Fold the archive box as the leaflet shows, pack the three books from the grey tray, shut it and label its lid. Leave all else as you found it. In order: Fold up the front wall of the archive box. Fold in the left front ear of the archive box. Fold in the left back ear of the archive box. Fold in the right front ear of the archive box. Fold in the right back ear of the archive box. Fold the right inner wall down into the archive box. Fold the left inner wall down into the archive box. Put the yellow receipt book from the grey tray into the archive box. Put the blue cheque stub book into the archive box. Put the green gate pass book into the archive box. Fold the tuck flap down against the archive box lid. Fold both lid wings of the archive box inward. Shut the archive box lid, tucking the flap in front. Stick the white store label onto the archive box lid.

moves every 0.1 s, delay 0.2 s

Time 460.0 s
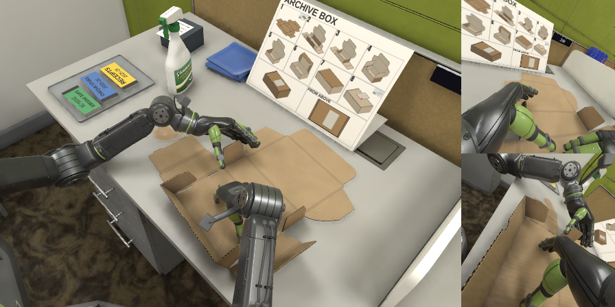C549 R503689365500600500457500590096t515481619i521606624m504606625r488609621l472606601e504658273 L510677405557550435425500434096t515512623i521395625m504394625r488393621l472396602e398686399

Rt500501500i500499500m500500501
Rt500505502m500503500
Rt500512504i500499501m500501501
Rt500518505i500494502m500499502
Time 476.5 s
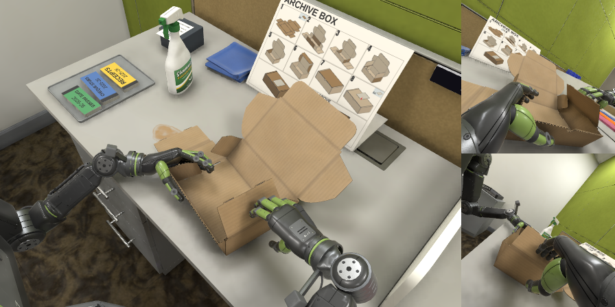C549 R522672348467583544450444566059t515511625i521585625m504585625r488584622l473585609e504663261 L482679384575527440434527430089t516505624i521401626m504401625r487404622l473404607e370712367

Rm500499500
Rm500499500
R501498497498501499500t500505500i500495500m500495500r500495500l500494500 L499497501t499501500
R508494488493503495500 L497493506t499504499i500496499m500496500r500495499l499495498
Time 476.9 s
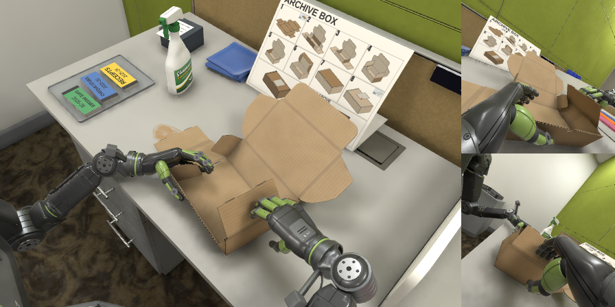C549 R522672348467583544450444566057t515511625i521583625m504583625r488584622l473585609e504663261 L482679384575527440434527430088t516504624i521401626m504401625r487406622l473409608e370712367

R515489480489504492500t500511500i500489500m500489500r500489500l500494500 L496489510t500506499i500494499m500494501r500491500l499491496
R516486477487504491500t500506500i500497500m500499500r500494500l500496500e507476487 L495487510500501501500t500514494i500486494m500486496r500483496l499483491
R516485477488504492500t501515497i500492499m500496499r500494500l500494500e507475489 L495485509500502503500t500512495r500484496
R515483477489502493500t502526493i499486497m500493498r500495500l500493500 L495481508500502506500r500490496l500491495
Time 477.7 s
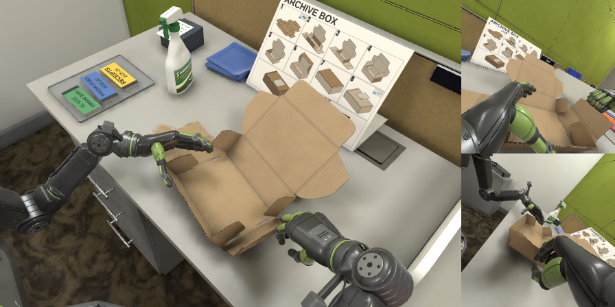C549 R533663333485596522448473581009t517541619i520562623m504568624r488570622l473572609e508649255 L480669390570532437429521432096t515519619i521387620m504387621r487386617l473392600e374707379

R485479518492503495500t500489501i500508500m500505500r500506500l500506500 L503479506498505508500t500502500i500498499m500499500r500498499l500498498
R478485528494504497500t500487500i500513500m500511500r500511500l500509500 L507483509495505504500
R473490534496505498500t500493500i500507500m500506500r500506499l500506500 L510487512492505501500t500502499m500498499l500498499
R470495538497505498500t500487500i500512500m500512500r500512499l501510500 L512489514491505500500
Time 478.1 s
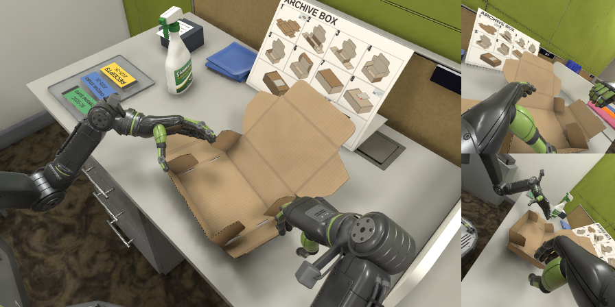C549 R532653334495600508448490585036t515521624i521572625m504573625r488573622l472575609e509640259 L481661392560539431422510438096t515521618i521386619m504385621r487385617l472388597e381699391

R469499540497505498500t500494500i500505500m500506500r500506500l500507500e497495521 L514491514492505500500i500499499r500499499
R469503539497505498500t500487500i500512500m500513500r500513500l500509499 L516496515492505500500
R471508537497505498500t500495500i500505500m500505500r500505500l500504499 L518500515492504501500
R474515535t500487500i500513500m500512500r500512500l500509497 L519504516493503502500
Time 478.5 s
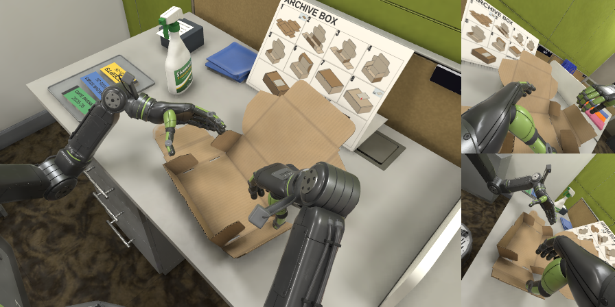C549 R519651351498600502454497589062t515508624i521586625m504586625r488586621l473588609e508638269 L486656398554530421417501444096t515522617i521385619m504383620r487384616l472386595e389694396

R476522533500502499500t500493500i500506500m500506500r500506500 L520506517493503502500
R478528531500503499500t500487499i500512499m500513500r500510500l499511495 L521508516493503501500
R482527526i500507499r500507500 L518508513494503501500
R490515514500501500500r500507500l500505497 L509505507497501501500
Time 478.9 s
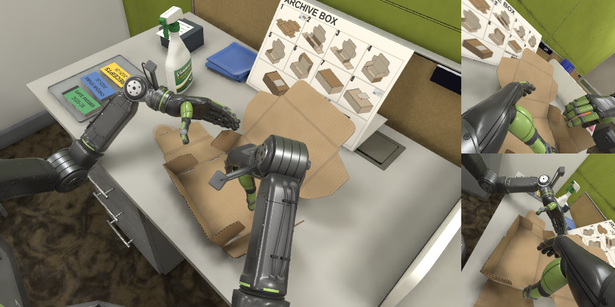C549 R508658367500600499459501591087t515496624i521598626m504597625r487598622l472597606e505640279 L494657405548522415414493450096t515522617i521384618m504383620r487383615l472386596e397688398

Ri500502500
R499498498
hold
hold
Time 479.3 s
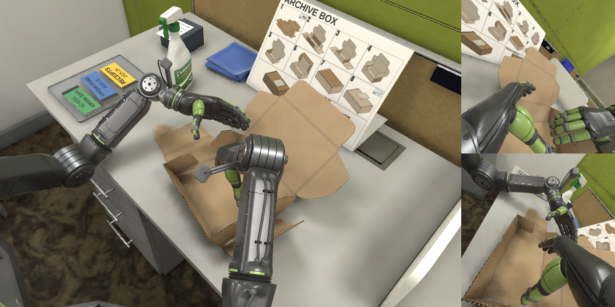C549 R503666374500600498461502592096t515488623i521606624m504606626r487606622l472604602e503643284 L499660409546517413413490452096t515522617i521384618m504383620r487383615l472386596e402685398

hold
R500499498
R500499497 L500498498
hold
hold
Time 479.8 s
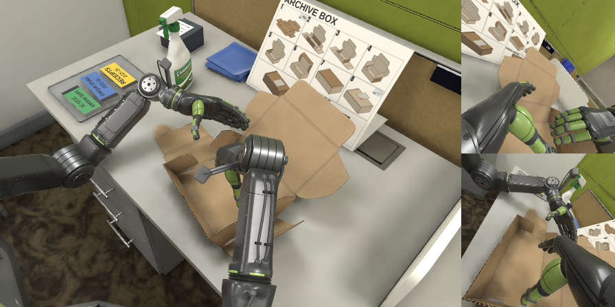C549 R503666374500600499461501592096t515488623i521604625m504606626r487606622l472604602e504643284 L499660409546517413413490452096t515522617i521384618m504383620r487383615l472386596e401685398

hold
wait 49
R488513503500497500500
R477526507501495500500
R475531508501495500500
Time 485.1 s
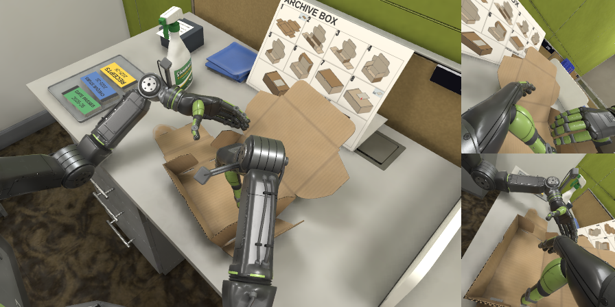C549 R503666373500600499461501592096t515488623i521604625m504606626r487606622l472604602e504644284 L499659409546517413413490452096t515522617i521384618m504383620r487383615l472386596e402685398

R478528506501495500500e496516502
R480526503501496500500e497514501
R483524501500498501500e497513499
R487522498500499501500
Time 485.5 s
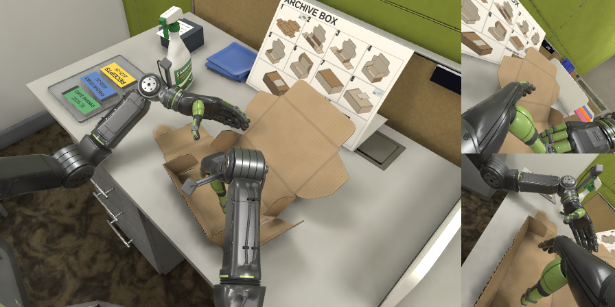C549 R493678377500600499454501589096t515488623i521604625m504606626r487606622l472604602e502651285 L499660409546517413413490452096t515522617i521384618m504383620r487383615l472386596e402685398

R490518496 L498499499
R492511491500498500500 L494499497500499500500
R492503488500497500500 L490498495500498500500
R492499487500496500500 L488498495500497500500
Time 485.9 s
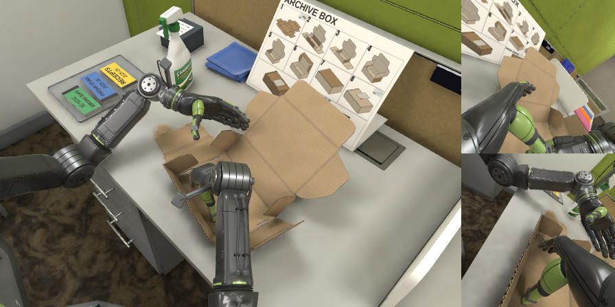C549 R487688377500600500452500588096t515488623i521604625m504606626r487606622l472604602e501657284 L499660409546517413413490452096t515522617i521384618m504383620r487383615l472386596e401685398

R492499487500496500500 L488498495500497500500
R492499488500496500500 L488498495500497500500
R492499488500496500500 L487497495500497500500
R492499487500496500500 L487497495500497500500
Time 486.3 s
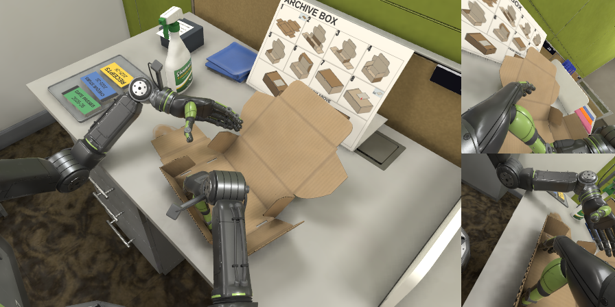C549 R484689372500600500448500585096t515488623i521605625m504607625r487606622l472604602e502659279 L495659407549517415415489449096t515522617i521384618m504383620r487383615l472386596e397689397

R494499488500497500500 L489498494500497500500
R505497495499500500500i501502499 L493499496
R517494502499503500500
R522493505500505500500i500502499
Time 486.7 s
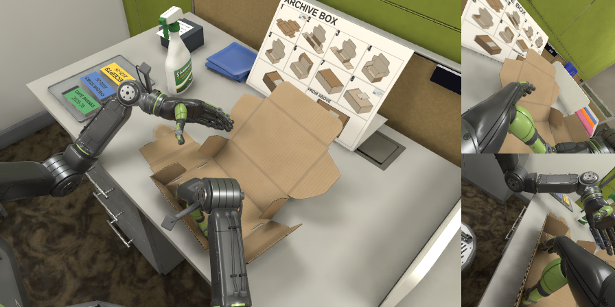C549 R481689367500600500443500582096t515488623i521605625m504607625r487606622l472604602e503660276 L489659405554517417418489444096t515522617i521384618m504383620r487383615l472386596e391692396

R523493505500506500500 L500499499
R523493505500506499500
R521493505500505499500
R512495502i500504499
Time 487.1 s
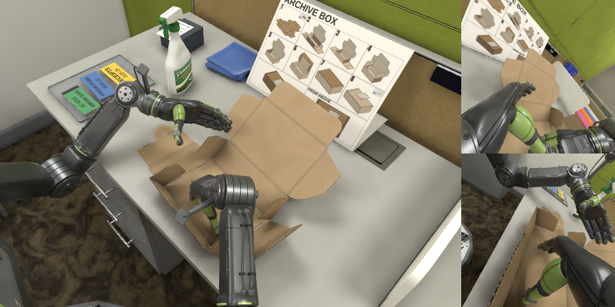C549 R490687368500600499449501586096t515488623i521602625m504606625r487606622l472604602e503657277 L489659405554517418418489444096t515522617i521384618m504383620r487383615l472386596e391693396

R503498500
hold
hold
hold
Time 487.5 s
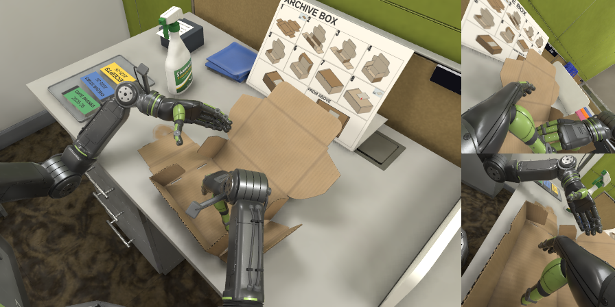C549 R496685370500600499453501588096t515488623i521605624m504606625r487606622l472604602e503656278 L489659405554517417418489444096t515522617i521384618m504383620r487383615l472386596e391693396

hold
R500505501 L499502500
R501510502 L498506500
R501513502 L498507501500501500500
R501512503 L498507500
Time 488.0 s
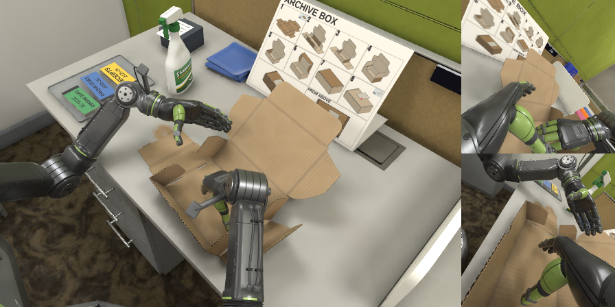C549 R496686370501600499453501588096t515488623i521606624m504606625r487606622l472604602e503656278 L489659405554517417418489444096t515522617i521384618m504383620r487383615l472386596e391693396

R501513502 L498507500
R501517502 L498508500
R501517501m498504501 L497508499
L495507497
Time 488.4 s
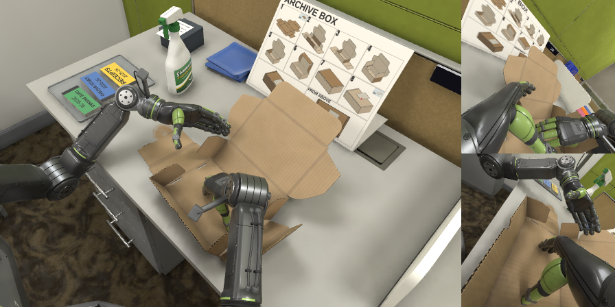C549 R496690372500600502452499588096t515488623i521606624m506604625r487606622l472604602e502658279 L488663405553517417417489445096t515522617i521384618m504383620r487383615l472386596e389694395

Rm496506502 L494507495
Rm496507502 L493507495499501500500t500503498i500496497m500496496r500496497l500496496
R501516499494501499500t501502501m495508502 L490504494498503500500t499504497r499496497
Rm495509501 L488501492497504500500t499504497i500495496m500495496r497495497l499495495
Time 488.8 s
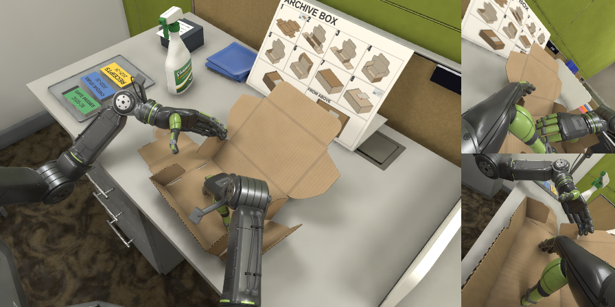C549 R496690372500600504452496588096t515487622i521606624m506602624r487606622l472604602e502659279 L486666404553517417417490445096t515522617i521384618m504383620r488382615l472386596e387696393

Rm495510501 L487500492496504499500t500506496i500495497m500495497r496496497l499496496
Rm494511501 L487500492496504499500i500494496m500494496r496495495l499495495
Rm494512501 L488502491498504499500t501506495i500495496m500495496r495496495l499496496
Rt501502500m494513500 L489504491500504499500i500495496m500495496r495496495l499497496
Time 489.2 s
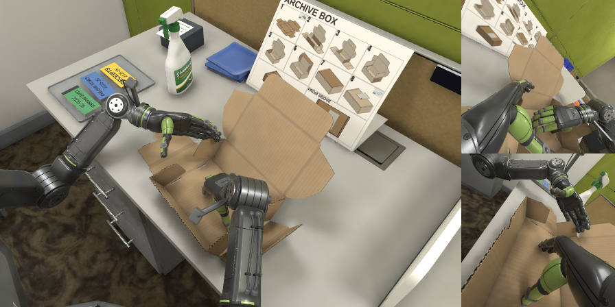C549 R496690372499600504452496588096t515487623i521606624m506602625r487606622l472604602e502659279 L480665400550514414415491449096t514528614i521378614m504377615r490374609l471381590e383699391

Rm494513500 L489505492500504498500t500505495i500496496m500496496r495496496l499497497
Rm494512499 L489505493500504498500
Rm494511500 L489507493501504498500
Rt501502501 L490509494502503497500r496501502
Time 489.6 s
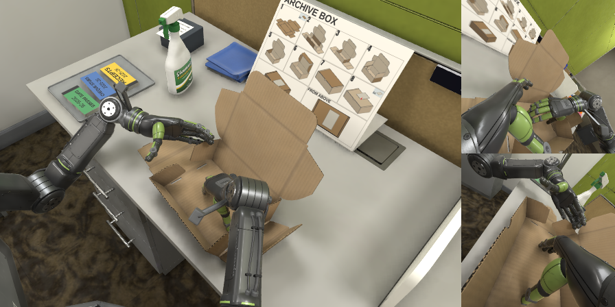C549 R496690372499600504452496588096t515488623i521606624m504605625r487606622l472604602e502659279 L475666396546512412412494453096t515534608i521372609m504371609r488367602l470377586e380701389

Rm497502501 L490509495502503496500r496502502
Rm498501501 L490510495503503496500r496503503
Rt501503500m498500500 L493510496505502496500r496504504
Rt501504501m499498501 L497511497506500495500r497504504
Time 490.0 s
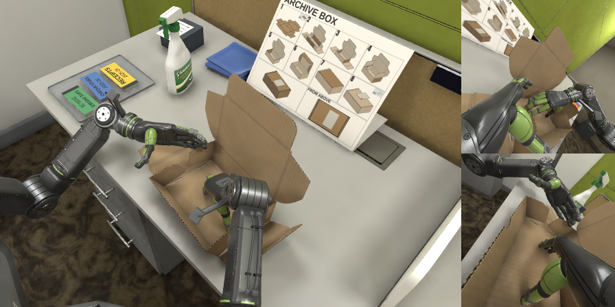C549 R496690372500600504453497588096t515487623i521606624m502613625r487606622l472604602e502659279 L470668393543513411410502457096t515536606i521371607m504370608r488365601l469375583e376703386

Rt501502501m500495501 L499511498507500494500r497504504
Rt500506502i500498501m502492501 L499511498507500494500r498504503
Rt500510503i500495502m502491502 L500508500504500497500
Rt500512503m502491502
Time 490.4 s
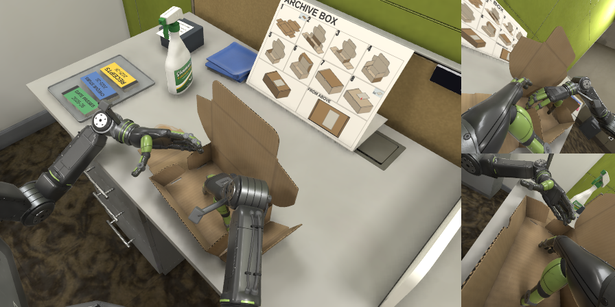C549 R496690373500600503453497588096t515486622i521606624m502613624r487606622l472604602e502659279 L467672391543519412410515459096t515536606i521370607m504370608r487368604l469375583e374705382

L501502500499500501500r497503502
Rt500510503
Rt500509503 L501502500499500500500
Rt500508502i500498501 L501505499502499498500
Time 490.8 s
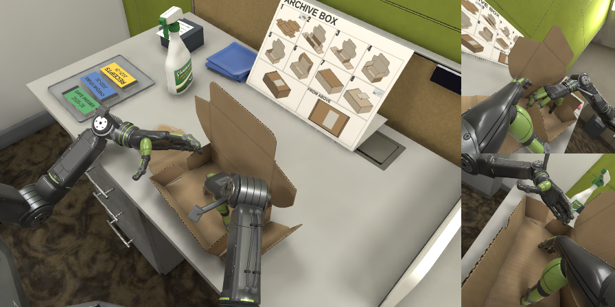C549 R496690373500600503453498588096t516487623i521604625m503612623r487606622l472604602e502659279 L467674391544521413411520459096t515536606i521370607m504370608r487369605l469375583e373706381

Rt500507502m501492503 L502509499506497496500r498502501
Ri500499500m501493502 L503511498507496494500
Rt500504502 L504511498507496494500
Rt500504501i500501499m501494502 L504508497504494497500e500507483
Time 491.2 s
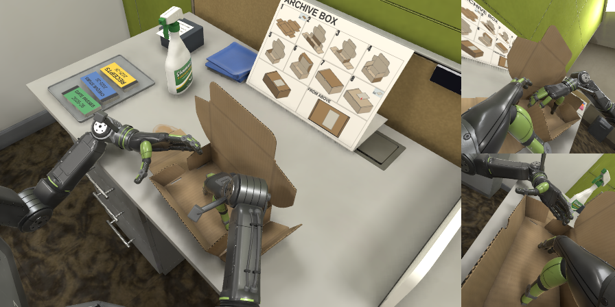C549 R496690373500600503453498588096t516488623i521603625m503612623r487606622l472604602e502659280 L468676391548524416414528458096t515536606i521370607m504370608r488370605l469375583e373707379

Rt500503501 L505506495501492499500r497501501e498507481
L506505495500491500500e495506483
Rt500502501i500502499 L506504495499491500500t500499500r497502502l500501501e491504488
L505504496498492501500t500497502i500502501m500501500r499502502e489502494
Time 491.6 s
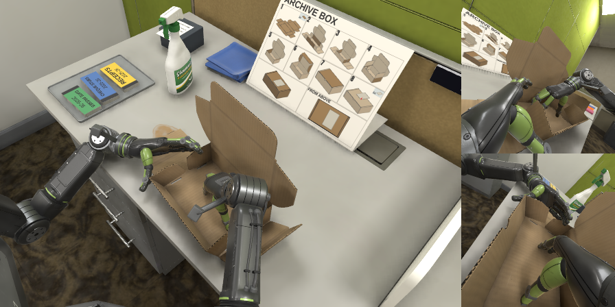C549 R496690373500600503453498588096t515487623i521603625m503611623r487606622l472604602e502659280 L469678389558526423420536452096t515536606i521370607m504370608r488369604l469375583e372710372

Rt500505502i500501500 L504504497498494503500t500494504i500503502m500502501r499503503l501502502e490501498
Rt500506502 L504503498497495504500t500493506i500504503r498506505l501504505e494501497
L504503498497494503500t500497502i500501501r497506505l501503504e497502494
Rm501493503 L504503499497495503500t501499501m500501501r496506505l501503503
